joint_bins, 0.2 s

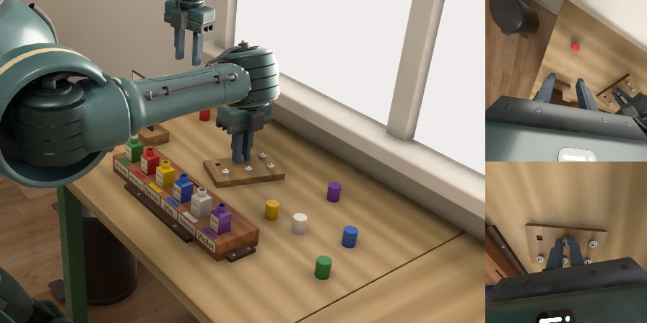R joints 92 4 -111 60 -78 73 -37, 545 -10 31, 0 0 -100, 100 1 0, 13. L joints 105 34 -106 71 -76 87 -131, 567 229 166, 0 0 -100, 23 -97 0, 40. Torso joints 367. Base. Camera -242 -943 699, 57 66 -49, 79 -61 7

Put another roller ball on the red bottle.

139 134 131 145 129 132 138 0 128 128 128 128 128 128 128 93 128 128 128 128
